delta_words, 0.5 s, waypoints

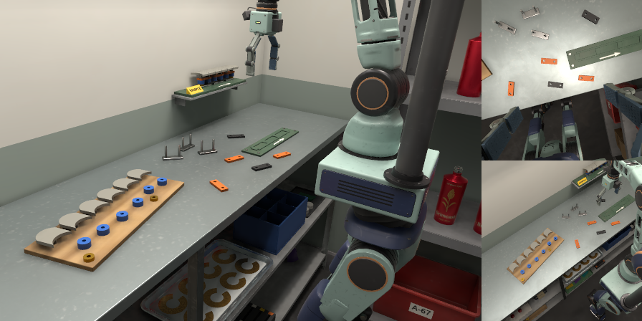R 80 227 1287, 0 100 0, 52 0 86, 138. Base. Camera 531, 2 38 92, 100 -6 0

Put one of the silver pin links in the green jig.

R left 86 up 13 away 28 cw 25 close 43
